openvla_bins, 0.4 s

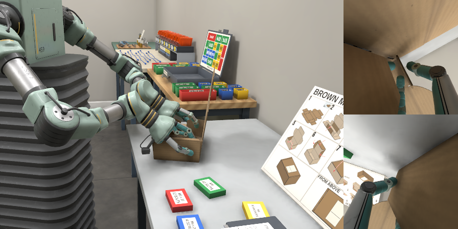R 59 114 1133, 78 60 14, 11 -36 92, 16, tips 0 -17 147, 13 8 147, -14 8 147. L 80 52 1343, 81 58 10, 10 -31 95, 27, tips 0 22 146, 19 -10 146, -18 -11 146. Base. Camera 478, 2 -96 -29

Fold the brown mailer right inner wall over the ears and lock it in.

128 128 128 128 128 128 26 128 128 128 128 128 128 128 128 128 133 130 128 128 128 127 50 128 128 128 128 128 128 128 128 128 128 128 128
